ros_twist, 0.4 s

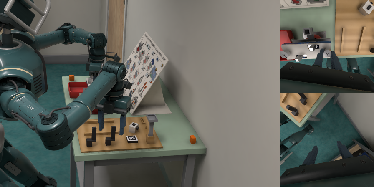R 366 -302 187, 0 0 -100, 86 -51 0, 64. L 377 167 132, 0 0 -100, -26 -96 0, 23. Base. Camera 125 -1615 930, 22 88 -41, 97 -21 7

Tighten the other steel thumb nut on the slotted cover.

right_twist: {linear: {x: 0.000, y: 0.000, z: 0.000}, angular: {x: 0.00, y: 0.00, z: 0.00}}
right_gripper: {position: 0.063}
left_twist: {linear: {x: -0.002, y: 0.000, z: 0.000}, angular: {x: 0.00, y: 0.01, z: -1.72}}
left_gripper: {position: 0.000}
cmd_vel: {linear: {x: 0.000, y: 0.000}, angular: {z: 0.000}}
